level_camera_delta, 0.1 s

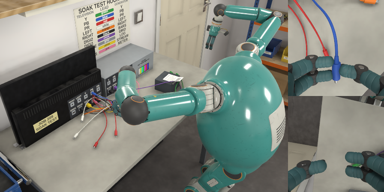R 409 734 1570, -9 99 5, -42 1 -91, 26, tips 0 -22 130, 12 21 131, -12 21 130. L -89 822 1013, -9 99 6, 97 10 -21, 7, tips 0 13 128, 12 -11 130, -12 -11 130. Base. Camera 1785, 0 57 82, 100 -1 0

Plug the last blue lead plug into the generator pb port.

R500500500500500500501t500500500i500500500m500500500 L499490546500538499493t500493496i500507496m500507496 B500500500
